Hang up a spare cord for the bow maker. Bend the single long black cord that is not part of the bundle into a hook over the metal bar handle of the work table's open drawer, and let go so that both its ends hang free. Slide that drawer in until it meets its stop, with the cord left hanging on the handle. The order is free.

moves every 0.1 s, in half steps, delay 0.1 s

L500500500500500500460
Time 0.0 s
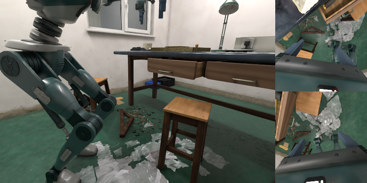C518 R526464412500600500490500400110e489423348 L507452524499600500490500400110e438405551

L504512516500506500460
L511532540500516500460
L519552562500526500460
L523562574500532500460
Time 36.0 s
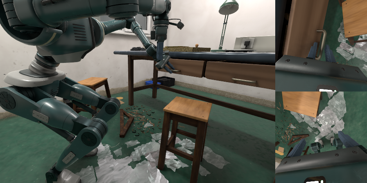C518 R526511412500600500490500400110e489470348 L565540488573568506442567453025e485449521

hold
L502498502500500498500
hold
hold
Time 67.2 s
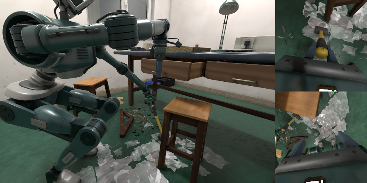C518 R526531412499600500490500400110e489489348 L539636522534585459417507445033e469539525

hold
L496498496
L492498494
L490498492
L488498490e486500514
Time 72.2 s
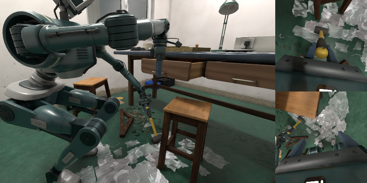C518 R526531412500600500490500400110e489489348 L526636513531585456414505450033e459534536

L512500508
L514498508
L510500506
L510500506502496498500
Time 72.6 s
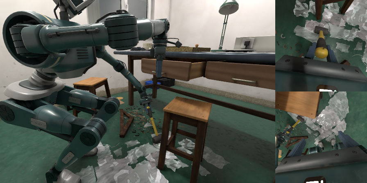C518 R526531412499600500490500400110e489489348 L528636515531585456414505450033e460534535

L512500506
L512500508
L512500508
L512500508
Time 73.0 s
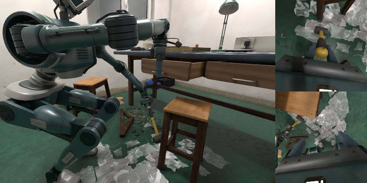C518 R526531412500600500490500400110e489489348 L530636516530585456414504449033e462535534

L512500508
L512500506
L512500506
L512500508502496496500
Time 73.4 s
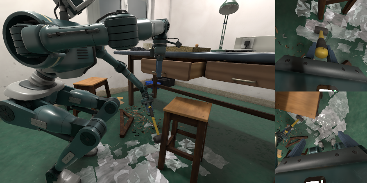C518 R526531412500600500490500400110e489489348 L532636517530585457414504449033e463536532

L512502508
L512500506
L512500506
L512500508
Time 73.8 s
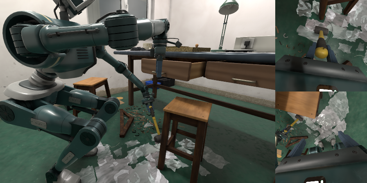C518 R526531412500600500490500400110e489489348 L534636518530585457415504448033e464537530

hold
hold
L504498502
L504486504502496494500
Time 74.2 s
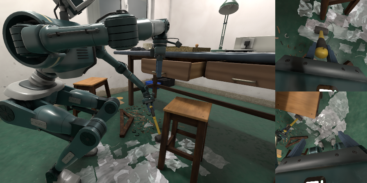C518 R526531412500600500490500400110e489489348 L535636519531585457415504448033e465538529

L502472504504496494500
L496464508500498494500
L490464514
L482476528
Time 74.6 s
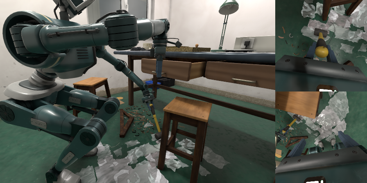C518 R526531412499600500490500400110e489489348 L534631521534585460416509446033e462533535

L479486532
L478490530
L477490532
L477490534
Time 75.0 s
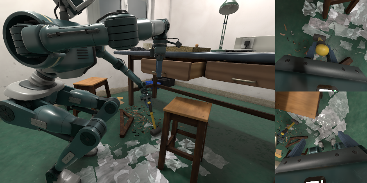C518 R526531412499600500490500400110e489489348 L529628527534585460416508446033e458530539

L477492532
L477492534
L475492534
L477492532
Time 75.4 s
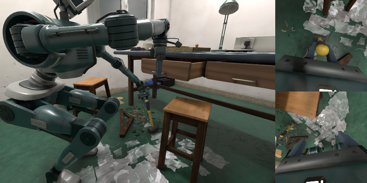C518 R526531412499600500490500400110e489489348 L524627535534585460416508446033e454528542

L482492526
L492494514
L496496506
hold
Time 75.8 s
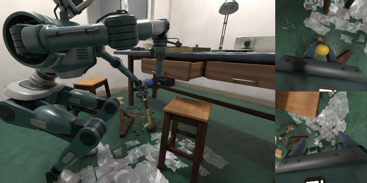C518 R526531412499600500490500400110e489489348 L521626539534585460416508446033e452527544

hold
hold
hold
L500498498
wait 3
L498490484
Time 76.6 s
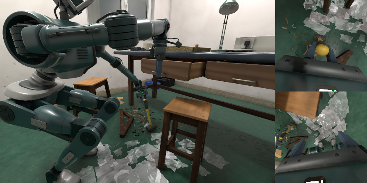C518 R526531412499600500490500400110e489489348 L521626539534585460416508446033e451527544

L495482468
L493476456
L493474454496500498500
L493476450
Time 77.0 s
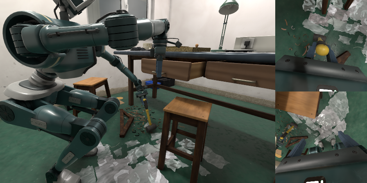C518 R526531412499600500490500400110e489489348 L520624533534585461416509446033e449523546

L491480448
L491484446
L491490446
L493494446e510490500
